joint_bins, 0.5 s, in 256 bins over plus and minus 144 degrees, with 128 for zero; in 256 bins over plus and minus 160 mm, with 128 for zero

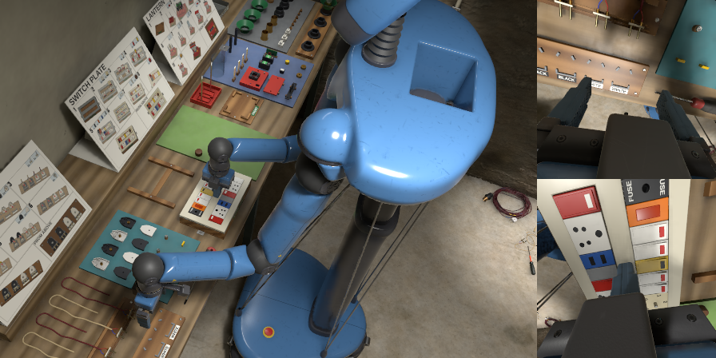R joints -34 2 103 0 -105 -52, 385 -11 67, 0 0 -100, 100 -7 0, 0. L joints 37 10 104 0 -114 -36, 405 456 127, 0 0 -100, 0 -100 0, 94. Torso joints 762. Base. Camera 84 985 1508, 9 -61 -79, -95 -28 11

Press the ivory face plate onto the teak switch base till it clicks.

128 128 127 128 129 128 1 128 128 128 128 128 128 255 128 128 128 128
